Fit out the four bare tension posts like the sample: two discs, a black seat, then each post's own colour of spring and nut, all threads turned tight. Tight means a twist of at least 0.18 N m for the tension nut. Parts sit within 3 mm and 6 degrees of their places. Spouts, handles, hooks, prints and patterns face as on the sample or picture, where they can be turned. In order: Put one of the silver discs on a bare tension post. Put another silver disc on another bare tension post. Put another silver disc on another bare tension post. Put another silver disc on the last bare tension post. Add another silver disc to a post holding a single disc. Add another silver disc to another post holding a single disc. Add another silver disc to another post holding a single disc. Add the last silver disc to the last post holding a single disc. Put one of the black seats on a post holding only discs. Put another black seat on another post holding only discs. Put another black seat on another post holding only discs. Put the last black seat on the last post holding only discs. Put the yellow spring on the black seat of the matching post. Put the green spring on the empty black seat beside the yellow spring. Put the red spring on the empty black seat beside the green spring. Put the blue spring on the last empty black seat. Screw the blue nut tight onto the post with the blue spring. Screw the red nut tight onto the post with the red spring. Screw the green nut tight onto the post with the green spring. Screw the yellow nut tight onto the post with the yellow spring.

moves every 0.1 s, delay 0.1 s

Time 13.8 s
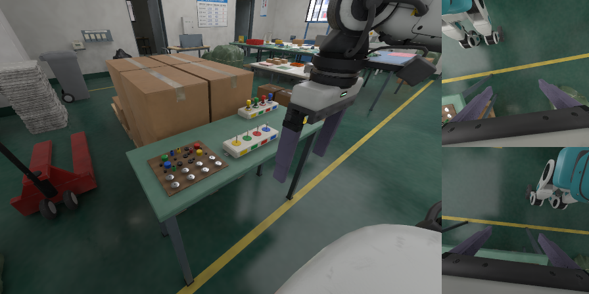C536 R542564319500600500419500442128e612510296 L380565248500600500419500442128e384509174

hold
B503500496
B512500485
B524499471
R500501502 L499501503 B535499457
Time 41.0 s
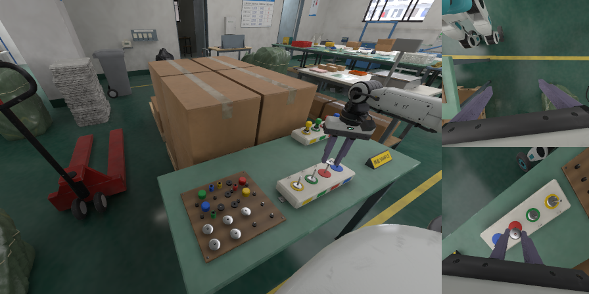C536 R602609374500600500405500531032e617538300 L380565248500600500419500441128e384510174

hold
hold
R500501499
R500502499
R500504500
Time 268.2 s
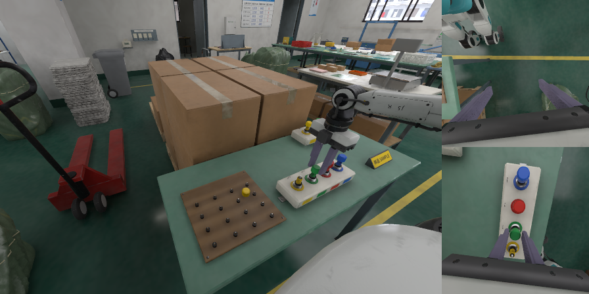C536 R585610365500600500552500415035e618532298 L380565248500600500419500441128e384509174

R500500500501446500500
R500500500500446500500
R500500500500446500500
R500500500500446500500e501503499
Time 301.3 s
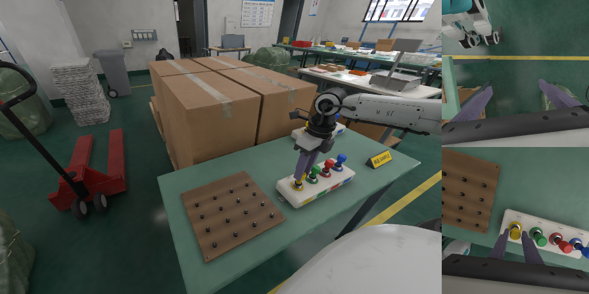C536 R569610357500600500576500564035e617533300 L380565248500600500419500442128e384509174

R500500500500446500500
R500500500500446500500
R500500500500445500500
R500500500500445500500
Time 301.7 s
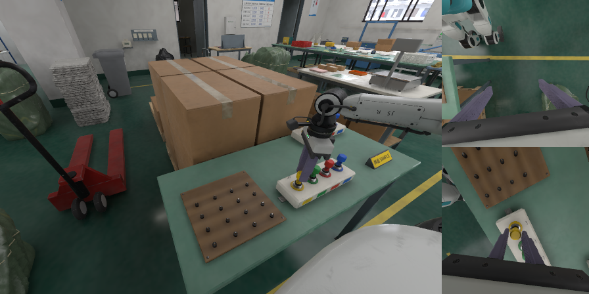C536 R569610357500600500504500600035e617533300 L380565248500600500419500442128e384509174

R500500500500446500500
R500500500500446499488
R500500500500446499500e501504500
R500500500500449500500
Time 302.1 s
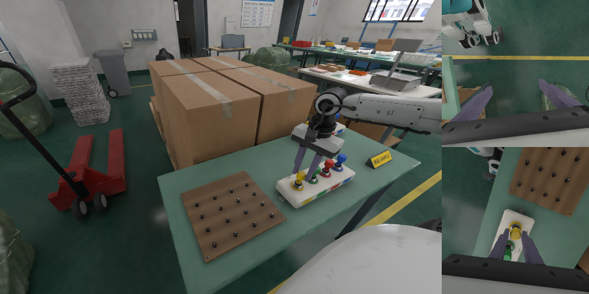C536 R569610357500600500429500570035e617533300 L380565248500600500419500441128e384509174

R500500500500468500500
hold
hold
R500500500500500500492
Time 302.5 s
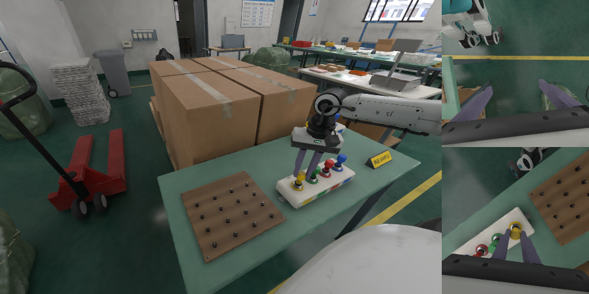C536 R569610357500600500404500528028e617534300 L380565248500600500419500441128e384510174

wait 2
R500500500500523500500
R500500500500547500500
R500500500500554500500
R500500500500554500500
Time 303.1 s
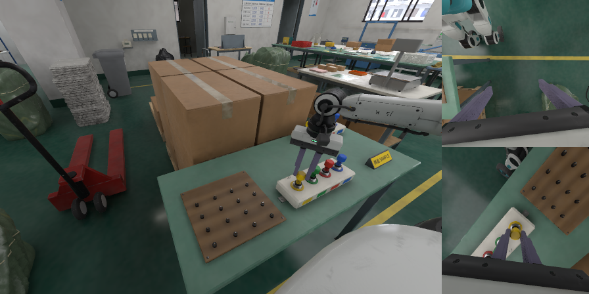C536 R569610357500600500420500559028e617533300 L380565248500600500419500441128e384510174

R500500500500554500500
R500500500500555500500
R500500500500555501500
R500500500500554501500
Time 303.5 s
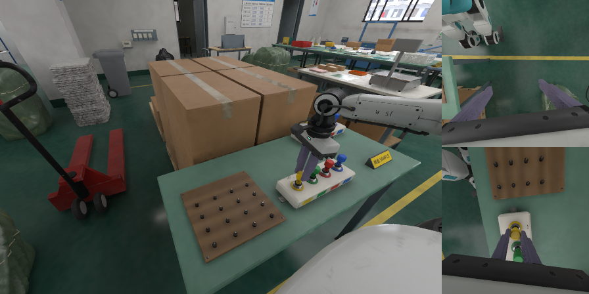C536 R569610357500600500490500599028e617533300 L380565248500600500419500441128e384510174

R500500500500554500500e500504501
R500500500500554500500
R500500500500555500500
R500500500500555500500
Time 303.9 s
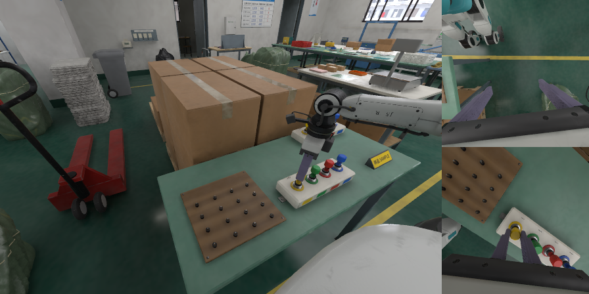C536 R569611357500600500566500575028e617534300 L380565248500600500419500442128e384510174

R500500500500554500500
R500500500500554500500
R500500500500555500500
R500500500500555500500
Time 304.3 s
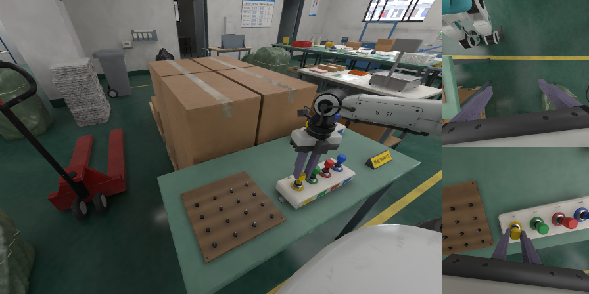C536 R569611357500600500600500501028e617533300 L380565248500600500419500442128e384510174

R500500500500554500500
R500500500500554501500
R500500500500555501500
R501500500500555500500
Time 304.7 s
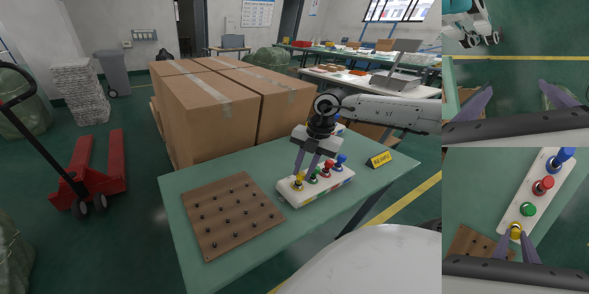C536 R569611357500600500568500427028e617533300 L380565248500600500419500441128e384510174

R501500500500554500500e501503499
R501500500500554500510
R501500500500554500507
R501500500500547500500
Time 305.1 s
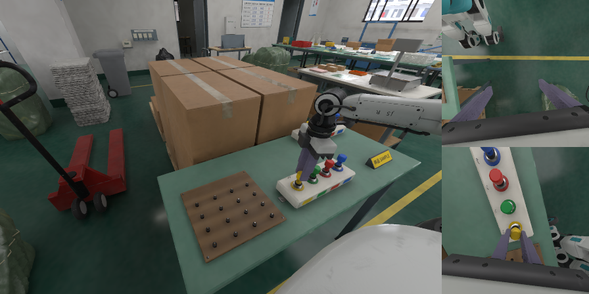C536 R569610357500600500492500400028e617533300 L380565248500600500419500441128e384509174

R501500500500509500500
R501500500500467500500
R499500500500449500500
R499500500500446500500
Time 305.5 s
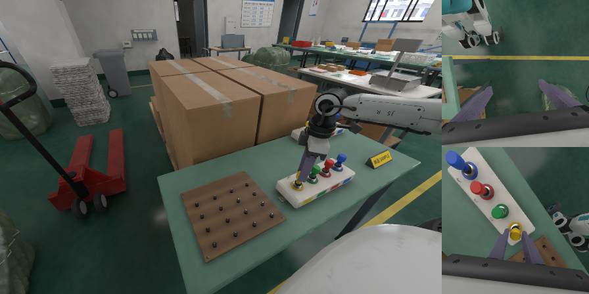C536 R569610357500600500477500403035e617532300 L380565248500600500419500441128e384509174

R500500500500445499500
R500500500500445500500
R500500500500446500500
R500500500501446500500
